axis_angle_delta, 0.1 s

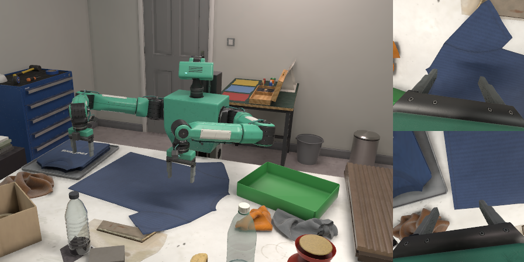R 596 -364 964, -1 0 -100, 1 100 0, 90. L 651 179 973, 1 0 -100, -1 -100 0, 92. Base. Camera 1881 745 1687, -87 -35 -35, -38 92 2

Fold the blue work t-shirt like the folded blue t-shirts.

right position: 2.1 -0.2 -1.7; rotation: -0.07 0.88 -0.47 2.1; gripper: 7.5
left position: 3.8 -1.4 -0.9; rotation: -0.09 -0.97 -0.24 2.1; gripper: 7.8
base: 0.0 0.0 0.0
